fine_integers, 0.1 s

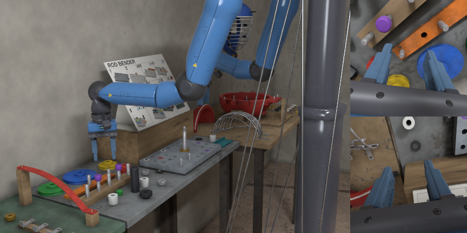R 502 -288 181, 0 0 -100, -10 99 0, 48. L 504 338 100, 0 -1 -100, 69 72 -1, 51. Base. Camera -472 1233 546, 58 -78 -23, -80 -59 -2
50201,-28845,18136,-1640,31357,-63,4810,50436,33795,10031,11755,29104,-176,5053,0,0,0

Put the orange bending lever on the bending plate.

50201,-28841,18136,-1640,31358,-66,4810,50966,35959,9790,14060,28071,-23,5053,10,-12,-1
